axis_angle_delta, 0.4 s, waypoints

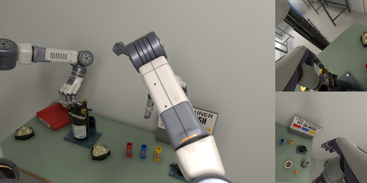R 513 -215 474, 0 0 -100, 100 0 0, 96, tips 15 -12 123, 21 106 124, 4 106 125, -13 107 122, -28 104 102. L 543 303 209, 0 -1 -100, 98 22 -1, 5, tips 21 -32 123, 16 -60 124, 7 -44 67, -10 -41 60, -21 -40 54. Camera 13 -544 875, 66 55 -52, 67 -74 6

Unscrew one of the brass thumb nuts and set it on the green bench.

right position: 0.0 -0.1 0.0; rotation: 0.85 0.46 -0.27 0.1
left position: 0.0 -0.1 -0.1; rotation: 0.04 -0.02 1.00 17.4; gripper: 0.0; thumb: -0.3 -2.1 -0.8; index: 0.3 1.9 -0.8; middle: 0.0 -0.1 -0.3; ring: 0.0 -0.2 -0.3; little: 0.0 -0.2 -0.3
